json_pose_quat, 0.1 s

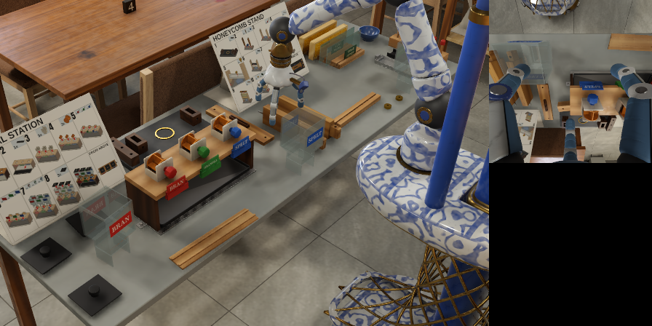R 468 178 288, 2 0 -100, 50 87 1, 132, tips 0 -74 147, 64 36 147, -64 37 147. Base. Camera -552 1428 1342, 53 -58 -62, -73 -68 1
{"arm": {"position": [0.468, 0.178, 0.288], "rotation": [0.010, 0.258, 0.966, 0.003], "gripper": 0.132, "thumb": [0.000, -0.074, 0.147], "index": [0.064, 0.036, 0.147], "middle": [-0.064, 0.037, 0.147]}, "base": [0.000, 0.000, 0.000]}

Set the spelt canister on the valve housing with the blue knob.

{"arm": {"position": [0.452, 0.117, 0.287], "rotation": [0.006, 0.258, 0.966, -0.002], "thumb": [0.000, -0.073, 0.147], "index": [0.064, 0.037, 0.147]}}
